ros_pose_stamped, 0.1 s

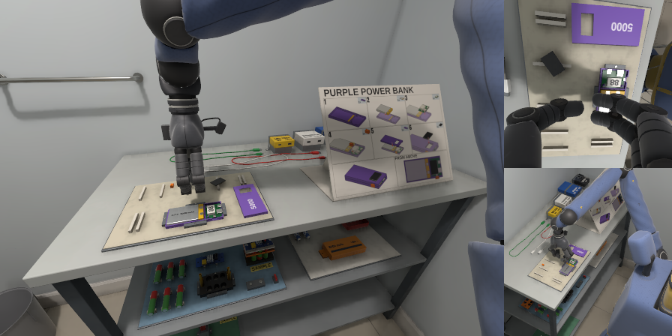R 557 19 53, -8 3 -100, -100 -1 8, 11, tips 0 -18 158, 15 16 159, -15 15 159. Base. Head -14 28. Camera 143 -25 314, 86 -21 -47, -24 -97 0
pose: {position: {x: 0.5572, y: 0.0187, z: 0.0527}, orientation: {x: 0.710, y: -0.703, z: -0.038, w: 0.019}}
gripper: {position: 0.0107}
thumb: {thumb_x: 0.0000, thumb_y: -0.0178, thumb_z: 0.1577}
index: {index_x: 0.0152, index_y: 0.0155, index_z: 0.1595}
middle: {middle_x: -0.0152, middle_y: 0.0153, middle_z: 0.1594}
base: {forward: 0.0000, left: 0.0000, turn_left: 0.000}
head: {pan: -0.244, tilt: 0.488}

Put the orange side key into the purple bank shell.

pose: {position: {x: 0.5703, y: 0.0291, z: 0.0526}, orientation: {x: 0.836, y: -0.547, z: -0.037, w: 0.023}}
gripper: {position: 0.0123}
thumb: {thumb_x: 0.0000, thumb_y: -0.0180, thumb_z: 0.1582}
index: {index_x: 0.0152, index_y: 0.0171, index_z: 0.1599}
middle: {middle_x: -0.0152, middle_y: 0.0170, middle_z: 0.1599}
base: {forward: 0.0000, left: 0.0001, turn_left: 0.000}
